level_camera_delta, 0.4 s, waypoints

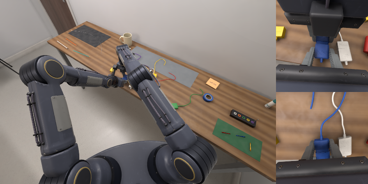R -84 677 611, 3 100 -2, 87 -3 -49, 38. L -108 673 569, 36 70 62, 87 0 -50, 38. Camera 710, 0 82 57, 100 0 0

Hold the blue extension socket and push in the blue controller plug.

R493500490497500502489 L504499506502500499489
